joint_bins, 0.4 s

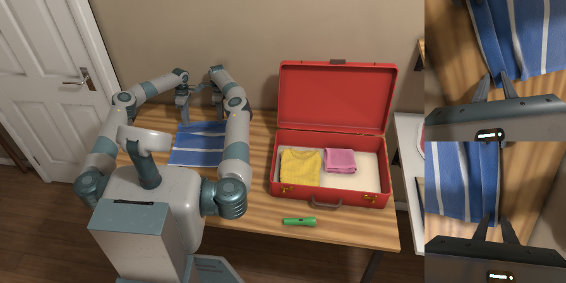R joints 90 2 -103 31 106 -92 -60, 768 -86 790, -18 0 -98, 98 -2 -18, 32. L joints 93 8 -109 47 111 -87 -55, 742 96 788, -18 1 -98, -98 2 18, 32. Torso joints 574. Base. Camera -578 -393 2050, 67 19 -72, 15 -98 -11

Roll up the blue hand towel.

126 129 128 129 127 130 129 63 126 128 128 129 127 130 129 63 128 128 128 128
